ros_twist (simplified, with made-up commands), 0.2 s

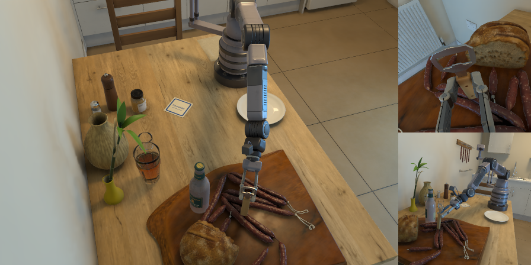R 676 315 157, 85 24 -47, 27 -96 0, 20. Camera 1215 435 1033, -59 -30 -75, -46 89 0

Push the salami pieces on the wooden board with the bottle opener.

twist: {linear: {x: -0.048, y: 0.032, z: 0.033}, angular: {x: 0.02, y: -0.05, z: 0.02}}
gripper: {position: 0.000}
